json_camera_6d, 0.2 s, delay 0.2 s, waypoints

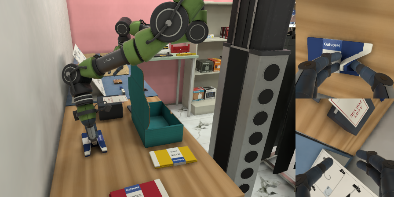R -188 -139 1061, -46 89 7, -41 -14 -90, 44, tips 0 -31 146, 12 30 147, -12 30 147. L -199 146 746, 4 83 55, 36 50 -79, 14, tips 0 16 146, 12 -15 147, -12 -15 147. Base. Camera 464, 0 -92 -39
{"right": {"position": [-0.188, -0.139, 1.061], "rotation": [0.788, 0.442, -0.428, -0.410, -0.140, -0.901], "gripper": 0.044, "thumb": [0.000, -0.031, 0.146], "index": [0.012, 0.030, 0.147], "middle": [-0.012, 0.030, 0.147]}, "left": {"position": [-0.199, 0.146, 0.746], "rotation": [0.934, -0.231, 0.274, 0.356, 0.503, -0.788], "gripper": 0.014, "thumb": [0.000, 0.016, 0.146], "index": [0.012, -0.015, 0.147], "middle": [-0.012, -0.015, 0.147]}, "base": [0.000, 0.000, 0.000]}

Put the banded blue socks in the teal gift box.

{"right": {"position": [-0.188, -0.139, 1.060], "rotation": [0.783, 0.442, -0.438, -0.423, -0.138, -0.896], "gripper": 0.044, "thumb": [0.000, -0.031, 0.146], "index": [0.012, 0.030, 0.147], "middle": [-0.012, 0.030, 0.147]}, "left": {"position": [-0.197, 0.137, 0.738], "rotation": [0.936, -0.225, 0.270, 0.349, 0.499, -0.793], "gripper": 0.000, "thumb": [0.000, 0.011, 0.146], "index": [0.012, -0.011, 0.146], "middle": [-0.012, -0.010, 0.147]}, "base": [0.000, 0.000, 0.000]}
